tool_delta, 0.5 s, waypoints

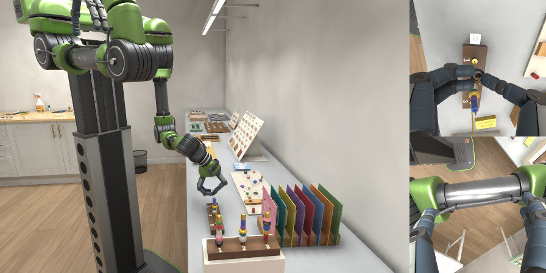R -338 -123 736, 0 100 0, 79 0 -61, 126, tips 0 -75 146, 12 74 147, -12 74 147. L 26 494 868, 11 99 3, 99 -11 8, 7, tips 0 13 129, 12 -12 130, -12 -12 130. Base. Camera 1437, 0 27 96, 100 1 0

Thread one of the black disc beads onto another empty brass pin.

R501500500 L498495549500500500497t500499499i500501500m500502500 B500500500
